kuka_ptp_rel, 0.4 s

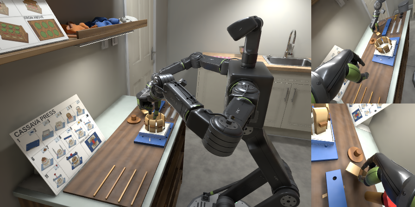R joints 92 41 -114 74 114 -32 -27, 605 -206 68, 3 -1 -100, 68 73 2, 9, tips 15 30 124, 15 64 125, 7 44 67, -10 40 60, -21 40 54. L joints 90 78 -74 124 98 -60 4, 411 232 259, 5 -10 -99, -72 68 -10, 13, tips 15 -27 125, 15 -67 126, 6 -43 74, -10 -40 66, -22 -39 60. Torso joints 430. Base. Camera 161 1078 699, 25 -88 -40, -96 -27 0

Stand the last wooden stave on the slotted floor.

R: PTP_REL {A1 15.67, A2 3.49, A3 -5.88, A4 16.69, A5 -13.05, A6 1.17, A7 14.68}
R: GRIP(0.0)
R: SET_middle({middle_x 0.1, middle_y 0.1, middle_z -2.4})
R: SET_ring({ring_x 0.1, ring_y 1.0, ring_z -1.2})
R: SET_little({little_x -0.6, little_y -0.2, little_z -1.7})
L: PTP_REL {A1 1.98, A2 -5.21, A3 0.25, A4 0.45, A5 -4.84, A6 -3.82, A7 10.71}
L: GRIP(12.7)
SET_torso({t1 -3.1})
